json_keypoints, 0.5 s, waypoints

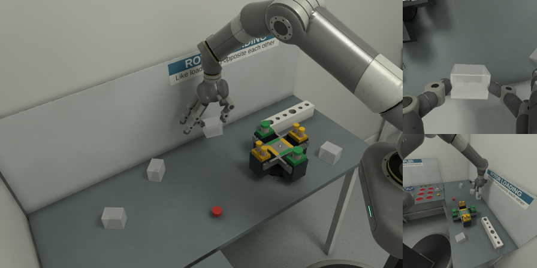R 595 -385 168, 4 1 -100, 89 46 4, 57, tips 0 -41 175, 30 107 171, 0 39 178, -30 105 172. Base. Camera 412 621 980, 17 -74 -65, -98 -17 -6
{"arm": {"points": [590.3, -386.3, 287.7, 560.9, -402.5, 166.2, 629.5, -367.1, 169.4], "thumb": [0.0, -41.2, 175.4], "index": [30.3, 107.2, 170.8], "middle": [0.0, 39.3, 177.7], "ring": [-30.3, 104.7, 171.8]}, "base": [0.0, 0.0, 0.000]}

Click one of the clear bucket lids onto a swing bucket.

{"arm": {"points": [465.8, -398.1, 342.0, 444.7, -414.2, 220.9, 494.4, -376.2, 223.4], "thumb": [0.0, -16.7, 169.2], "index": [30.3, 107.3, 170.9], "middle": [0.0, 2.2, 165.5], "ring": [-30.3, 102.2, 173.4]}}
